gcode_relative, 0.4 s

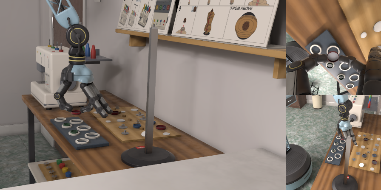R 712 91 57, -1 -1 -100, 86 -50 0, 30, tips 0 -29 158, 30 116 164, 0 24 160, -30 116 164. Camera 507 -1286 418, 31 93 -21, 95 -31 4

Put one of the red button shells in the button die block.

G91 G1 X0.3 Y0.3 Z-23.9 A0.0 B0.0 C0.0 S27.0
